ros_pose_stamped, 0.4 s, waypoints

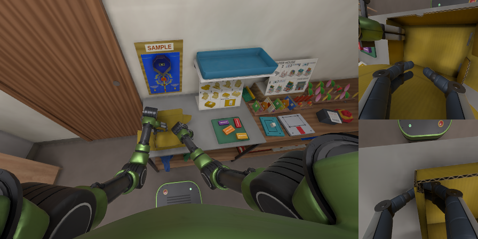R 477 -103 801, 0 4 -100, -3 100 4, 6, tips 0 -8 141, 12 15 146, -12 15 145. L 540 67 909, 2 -51 -86, -4 86 -51, 18, tips 0 18 145, 12 -17 146, -12 -17 146. Base. Head -6 57. Camera 103 -7 1725, 54 -5 -84, -10 -99 0
right_pose: {position: {x: 0.4767, y: -0.1026, z: 0.8014}, orientation: {x: 0.014, y: -1.000, z: -0.018, w: 0.000}}
right_gripper: {position: 0.0055}
right_thumb: {thumb_x: 0.0000, thumb_y: -0.0076, thumb_z: 0.1407}
right_index: {index_x: 0.0115, index_y: 0.0147, index_z: 0.1456}
right_middle: {middle_x: -0.0115, middle_y: 0.0154, middle_z: 0.1451}
left_pose: {position: {x: 0.5397, y: 0.0672, z: 0.9090}, orientation: {x: -0.021, y: 0.964, z: -0.266, w: 0.003}}
left_gripper: {position: 0.0182}
left_thumb: {thumb_x: 0.0000, thumb_y: 0.0183, thumb_z: 0.1450}
left_index: {index_x: 0.0115, index_y: -0.0171, index_z: 0.1463}
left_middle: {middle_x: -0.0115, middle_y: -0.0169, middle_z: 0.1461}
base: {forward: 0.0000, left: 0.0000, turn_left: 0.000}
head: {pan: -0.100, tilt: 1.000}

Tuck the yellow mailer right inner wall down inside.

right_pose: {position: {x: 0.4768, y: -0.1026, z: 0.8003}, orientation: {x: 0.014, y: -1.000, z: -0.018, w: 0.001}}
right_gripper: {position: 0.0004}
right_thumb: {thumb_x: 0.0000, thumb_y: 0.0091, thumb_z: 0.1328}
right_index: {index_x: 0.0115, index_y: -0.0093, index_z: 0.1336}
right_middle: {middle_x: -0.0115, middle_y: -0.0055, middle_z: 0.1350}
left_pose: {position: {x: 0.5492, y: -0.0233, z: 0.9100}, orientation: {x: -0.019, y: 0.904, z: -0.428, w: 0.006}}
left_gripper: {position: 0.0184}
left_thumb: {thumb_x: 0.0000, thumb_y: 0.0187, thumb_z: 0.1446}
left_index: {index_x: 0.0115, index_y: -0.0173, index_z: 0.1462}
left_middle: {middle_x: -0.0115, middle_y: -0.0170, middle_z: 0.1461}
head: {pan: -0.098, tilt: 1.000}
